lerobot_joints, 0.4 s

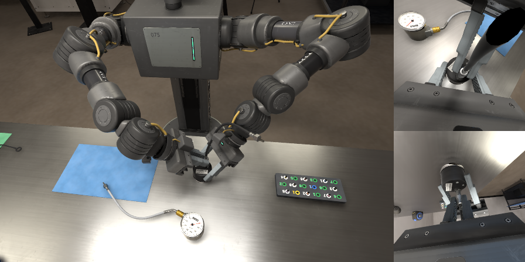R joints 112 -9 -132 56 5 57 -79, 582 168 77, -25 65 -72, -93 -36 0, 13. L joints -59 136 50 113 -20 3 106, 586 168 33, 40 -60 -69, -83 -56 0, 56. Torso joints 552. Camera 917 230 619, -62 -13 -77, -14 99 -6
{"right_j1.pos": 112.0, "right_j2.pos": -8.8, "right_j3.pos": -131.6, "right_j4.pos": 56.0, "right_j5.pos": 5.3, "right_j6.pos": 57.4, "right_j7.pos": -78.9, "right_grip.pos": 11, "left_j1.pos": -59.2, "left_j2.pos": 136.4, "left_j3.pos": 49.9, "left_j4.pos": 113.1, "left_j5.pos": -19.9, "left_j6.pos": 3.2, "left_j7.pos": 105.5, "left_grip.pos": 51, "t1.pos": 551.7}

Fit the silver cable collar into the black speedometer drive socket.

{"right_j1.pos": 111.2, "right_j2.pos": -9.0, "right_j3.pos": -132.0, "right_j4.pos": 55.9, "right_j5.pos": 5.4, "right_j6.pos": 56.8, "right_j7.pos": -79.4, "right_grip.pos": 0, "left_j1.pos": -59.3, "left_j2.pos": 136.4, "left_j3.pos": 49.9, "left_j4.pos": 113.0, "left_j5.pos": -19.9, "left_j6.pos": 3.3, "left_j7.pos": 105.5, "left_grip.pos": 38, "t1.pos": 551.7}
